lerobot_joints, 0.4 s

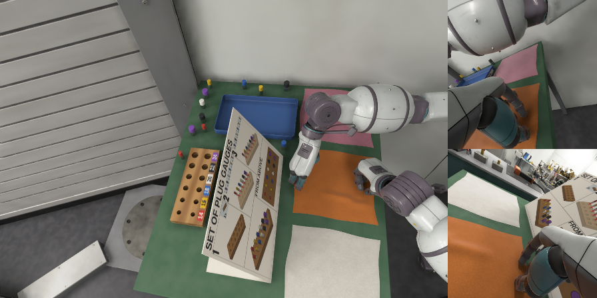R joints 40 19 -9 75 49 -78 -49, 767 -248 21, 0 0 -100, 61 79 0, 11, tips 22 42 153, 30 87 154, 6 61 155. L joints 46 10 -55 90 50 -69 -24, 575 -200 21, 0 -1 -100, -20 98 0, 10, tips 21 -43 154, 30 -85 155, 6 -61 155. Torso joints 555. Base. Camera 911 193 945, 10 -53 -84, -99 3 -14
{"right_j1.pos": 40.4, "right_j2.pos": 19.2, "right_j3.pos": -8.8, "right_j4.pos": 75.1, "right_j5.pos": 48.9, "right_j6.pos": -78.2, "right_j7.pos": -48.7, "right_grip.pos": 9, "right_thumb_x.pos": 21.7, "right_thumb_y.pos": 42.5, "right_thumb_z.pos": 153.3, "right_index_x.pos": 29.6, "right_index_y.pos": 87.2, "right_index_z.pos": 154.3, "right_middle_x.pos": 5.7, "right_middle_y.pos": 60.6, "right_middle_z.pos": 154.6, "left_j1.pos": 45.8, "left_j2.pos": 10.2, "left_j3.pos": -54.8, "left_j4.pos": 90.1, "left_j5.pos": 50.0, "left_j6.pos": -68.5, "left_j7.pos": -24.1, "left_grip.pos": 8, "left_thumb_x.pos": 21.5, "left_thumb_y.pos": -43.3, "left_thumb_z.pos": 153.5, "left_index_x.pos": 30.0, "left_index_y.pos": -85.0, "left_index_z.pos": 155.0, "left_middle_x.pos": 5.8, "left_middle_y.pos": -61.5, "left_middle_z.pos": 155.0, "t1.pos": 554.8, "forward.pos": 0.0, "left.pos": 0.0, "turn_left.pos": 0.0}

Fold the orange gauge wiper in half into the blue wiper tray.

{"right_j1.pos": 40.5, "right_j2.pos": 19.3, "right_j3.pos": -8.9, "right_j4.pos": 75.6, "right_j5.pos": 48.8, "right_j6.pos": -78.7, "right_j7.pos": -48.2, "right_grip.pos": 4, "right_thumb_x.pos": 21.7, "right_thumb_y.pos": 49.8, "right_thumb_z.pos": 153.6, "right_index_x.pos": 29.6, "right_index_y.pos": 88.1, "right_index_z.pos": 154.3, "right_middle_x.pos": 5.7, "right_middle_y.pos": 60.5, "right_middle_z.pos": 154.6, "left_j1.pos": 46.1, "left_j2.pos": 10.3, "left_j3.pos": -54.9, "left_j4.pos": 90.5, "left_j5.pos": 49.8, "left_j6.pos": -69.3, "left_j7.pos": -23.6, "left_grip.pos": 0, "left_thumb_x.pos": 21.5, "left_thumb_y.pos": -52.1, "left_thumb_z.pos": 153.6, "left_index_x.pos": 30.1, "left_index_y.pos": -83.2, "left_index_z.pos": 154.8, "left_middle_x.pos": 5.8, "left_middle_y.pos": -60.7, "left_middle_z.pos": 154.7, "t1.pos": 554.3, "forward.pos": 0.0, "left.pos": 0.0, "turn_left.pos": 0.0}
